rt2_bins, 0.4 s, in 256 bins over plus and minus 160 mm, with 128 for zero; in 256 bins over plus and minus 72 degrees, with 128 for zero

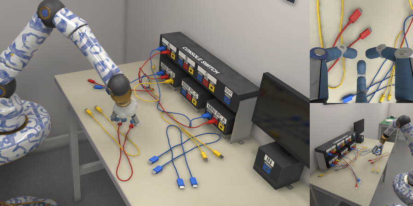R 479 -215 71, 35 35 -87, 92 -30 25, 19, tips 0 -17 133, 15 9 132, -15 9 133. Base. Camera -51 -1284 909, 43 73 -53, 88 -47 7

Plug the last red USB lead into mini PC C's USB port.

0 141 147 91 128 128 128 221 128 128 128 128 128 128 128 128 128 128 128 128
